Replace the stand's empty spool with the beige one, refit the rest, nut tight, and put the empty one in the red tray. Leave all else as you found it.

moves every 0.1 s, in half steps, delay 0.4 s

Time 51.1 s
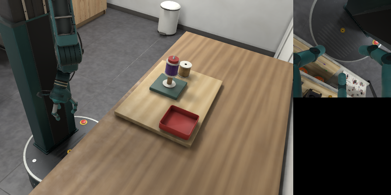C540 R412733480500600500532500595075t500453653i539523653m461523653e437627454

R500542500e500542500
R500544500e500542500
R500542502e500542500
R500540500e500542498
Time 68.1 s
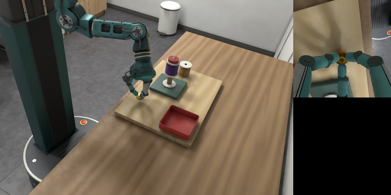C540 R506666447499600500467499594016t500484650i514508651m485509651e437603478

hold
hold
R500500500500504500500t500505497i488493493m513493493
R500500500500508500500t500497500i497499497m504498497
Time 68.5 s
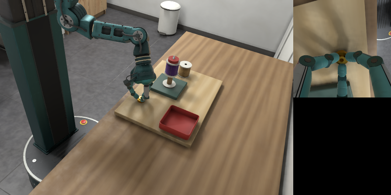C540 R507669447500600501466499594016t500484650i514508651m485509651e437603478

Rt500488502i509505500m492505500
Rt500484503i513508501m487507501
Rt500487502i514508502m486508502
Rt500494501i508504502m492504502
R500496500i503502501m497502501
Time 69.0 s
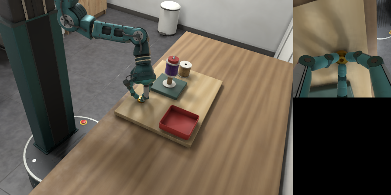C540 R507669447500600500469500595016t500484650i514508651m485509651e438603478

R500492500
R500486500
R500484500
R500488500496502498500
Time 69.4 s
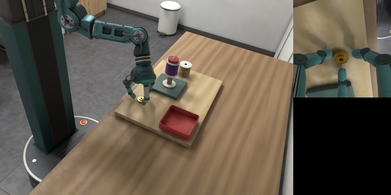C540 R507669447500600500470500595047t500468652i527516652m473516652e438603478

R500492500492502498500
R500494502486502497500
R500492502480504497500
R498492502474506496500
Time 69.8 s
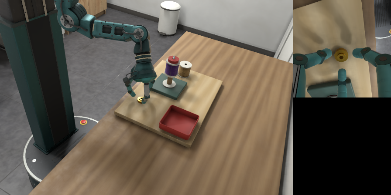C540 R507667447500600500470500595048t500468653i528516653m472516653e437603478

R498490502468506494500
R498488502463506492500
R502486502463508490500
R500488500463508492500
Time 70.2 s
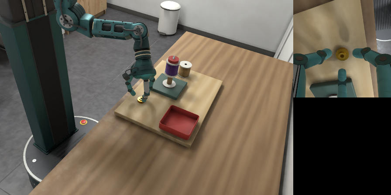C540 R507665447502600490472510595048t500468653i528516653m472516653e436604479

R500488500463508492500
R500488502463506492500
R502488502463506492500
R500490500466508494500
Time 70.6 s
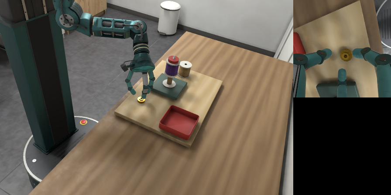C540 R507662446507594466478535591048t500468653i528516653m472516653e434604481

R500492500466508494500
R500492502470506494500
R500494502478504495500
R500506500486502497500
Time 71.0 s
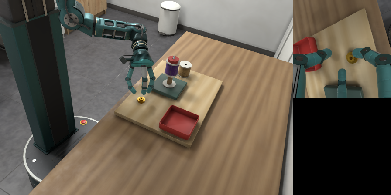C540 R507659446510581442485559579048t500468653i528516653m472516653e437603483

R500516498492502498500
R500522498496502500500
R500522500498502500500
R500514500
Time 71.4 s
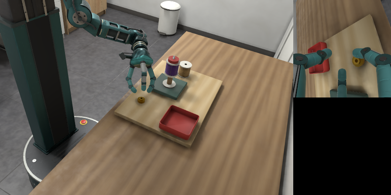C540 R507657445510566425491576565048t500468653i528516653m472516653e443602486

R500504500500500500500
hold
hold
R500500500
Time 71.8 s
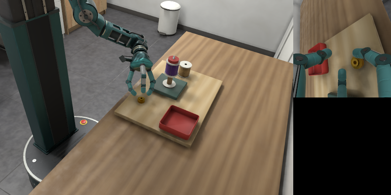C540 R507661445510562422493579561048t500468653i528516653m472516653e448601487

R500502500
R500506500
R500514500
R502524502
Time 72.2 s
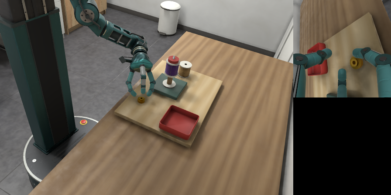C540 R507661445510562422493579561048t500468653i528516653m472516653e449601487

R502530502
R502526502
R502518500
R500510500
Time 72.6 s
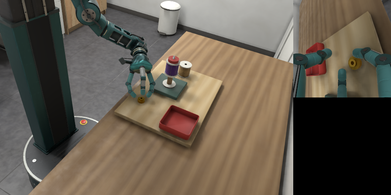C540 R507664445510562422493579561048t500468653i528516653m472516653e450600488

hold
hold
R500502500
hold
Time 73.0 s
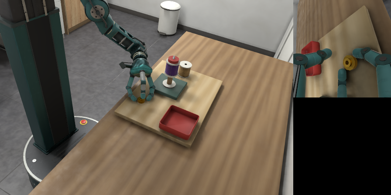C540 R508668445510562422493579561048t500468653i528516653m472516653e458597490

hold
R500504500t500503500i498499500m503498500
Rt500509500i493496500m508496500
R498506500t500512500i490494500m511494500
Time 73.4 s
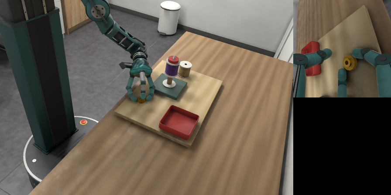C540 R508668445510562422493579561047t500468653i528516652m472516653e459597490

R500506498t500513500i490494500m511494500
Rt500502499i498499499m502499499
R500504498t500500498i495497497m506497496
Rt500502497i490494495m510494494
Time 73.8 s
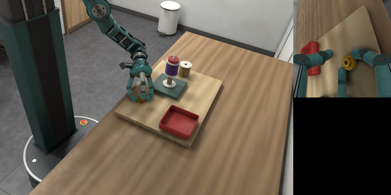C540 R507669446510562422493579561037t500474653i524514652m477513653e460596490

Rt500505497i489494495m512493494
hold
Rt500501499
hold
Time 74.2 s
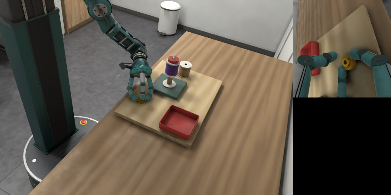C540 R507669445510562422493579561030t500480651i522513652m478513653e461596491

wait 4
R502502498510500501500
R502500494518500503500
R500496492524500503500
R497494490528500502500
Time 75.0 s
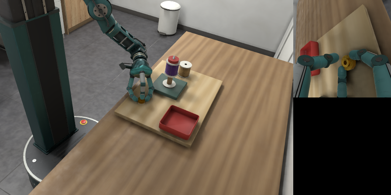C540 R507669445510562422493579561027t500484649i522512652m479512652e461596491

R499494490532500502500
R501494490534500504500
R501494490534500504500
R499494488534500504500
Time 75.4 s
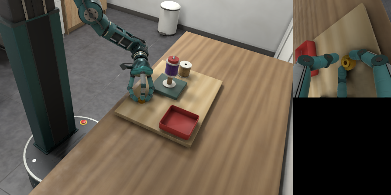C540 R508669445508570429491571570027t500484649i522513652m479512652e451600487

R501496488534498504500
R501496490534498504500
R501496490534500502500
R501498488534502504500
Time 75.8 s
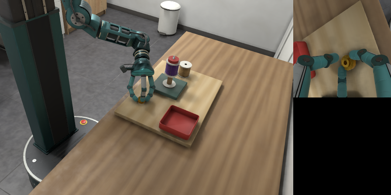C540 R508668443506586449490552585027t500484649i522513652m479512652e442603483

R501500488534500504500
R501502490534500504500
R501502490534500504500
R501502490536500504500
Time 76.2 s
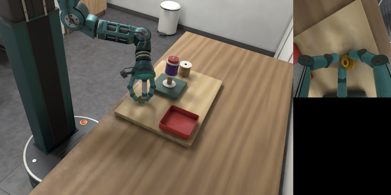C540 R508668442503596472488528595027t500484649i522513652m479512652e440603480

R501504488536500504500
R501506490534500504500
R501506490534500504500
R501506490532500504500
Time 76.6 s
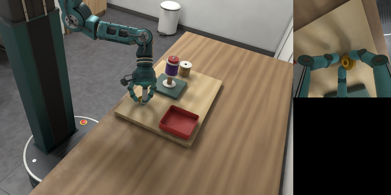C540 R508669440500600497488503599027t500484649i522513652m479512652e443602476

R501508490530500504500
R500506492520500503500
R500504494
R500504498
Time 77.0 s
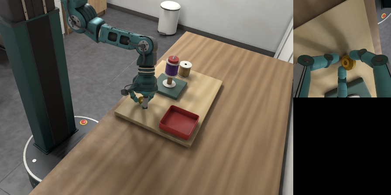C540 R508669439497597523488476596027t500484649i522513652m479512652e449600470

R500504498
hold
hold
hold
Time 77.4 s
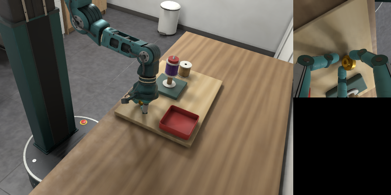C540 R508670437495592538489462592027t500484649i522513652m479512652e453598465

hold
R500502500
hold
hold
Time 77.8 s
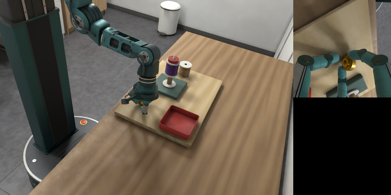C540 R508670437495592538489462592027t500484649i522513652m479512652e453598464

R500502500498502500500t500496502i493496497m507496497
R500502500498506502500t500482504i506504500m494504500
R500502500498508502500t500468504i519511500m480512500
Rt500465504i522513501m477513501
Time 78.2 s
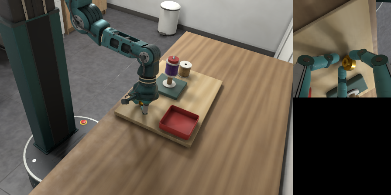C540 R509670437495592538489462592026t500484648i522513652m479512652e453598464

Rt500463503m482510500
R498510498500500502500t500463503
R498510496502498502500t500462502
R498508496502494500500t500461502
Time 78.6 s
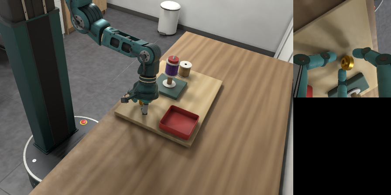C540 R509670437496593537492463592050t500475648i533519652m468519653e454598464

R498500496502494498500t500461501
R498490496502496500500t500463500
R498490498502498502500t500469499
R500496500498500502500
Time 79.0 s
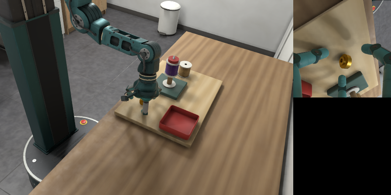C540 R509668437496593537491463593079t500460649i545526653m455526653e454598465

R498496504490500501500t500492500
R498492508484500497500t500502501
R499486512476500495500t500518503
R497482516468500496500t500522502
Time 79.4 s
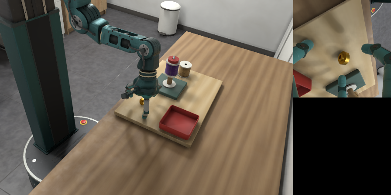C540 R509665437496594535488465593101t500427651i545526653m455526652e452598466

R497482516468500498500t500518501
R499486512472500498500
R500490508480500497500t500504500
R500494504486500497500
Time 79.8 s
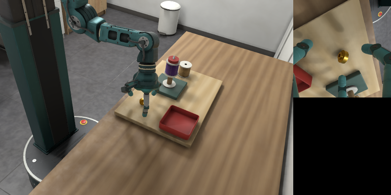C540 R508663438498598521488479597097t500434652i545526653m455526652e448600470

R500496502492500498500
R500498502
hold
hold
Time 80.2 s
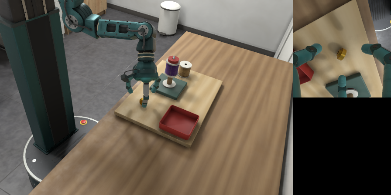C540 R508660440500600503488497599088t500447653i545526653m455526652e443602475

R500500498500496500500
R498500496500492500500
R498498494500484500500
R498496492500478500500
R495496490500472500500
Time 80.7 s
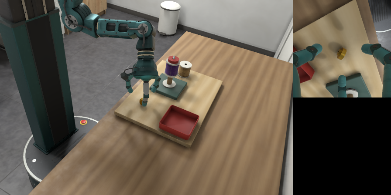C540 R508660441500600500488500599088t500447653i545526653m455526652e442602476

R495496488500466500500
R495494486500462500500
R495494486500460500500
R495494486500462500500
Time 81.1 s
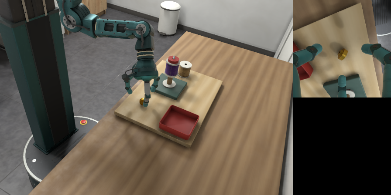C540 R508659439500600500477500597088t500447653i545526653m455526652e441603476

R495494486500464500500
R495494488500468500500
R496496492500474500500
R498498494500482498500
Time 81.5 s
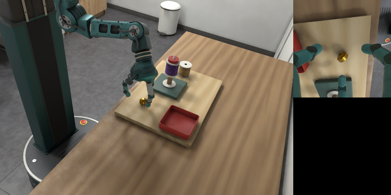C540 R507658437500600500452500588088t500447653i545526653m455526652e437603476

R498500496500488498500
R498508498500494500500
R500520500
R502534500
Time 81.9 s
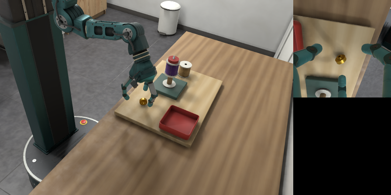C540 R506657434500600500433500574088t500447653i545526653m455526652e435604476

R502542500
R500536500
R498526500
R500514496
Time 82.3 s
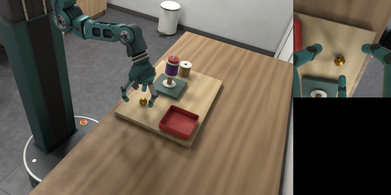C540 R506659434500600500429500570088t500447653i545526653m455526652e434604476

R500506492
R501500490
R501500490
R501500488
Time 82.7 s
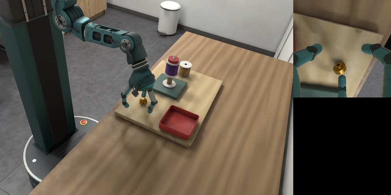C540 R506666434500600500429500570088t500447653i545526653m455526652e435604476

R501500488
R501498490
R501498490
R501500490
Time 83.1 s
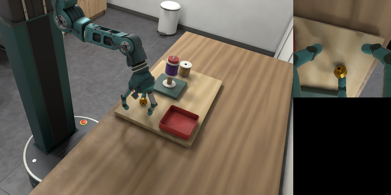C540 R506667432500600500429500571088t500447653i545526653m455526652e435603476

R501498490
R500488494
R500480500
R502482508
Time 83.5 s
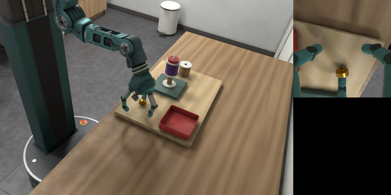C540 R506667430500600500429500571088t500447653i545526653m455526652e436603475

R507486516
R512486527
R516482535
R514484531
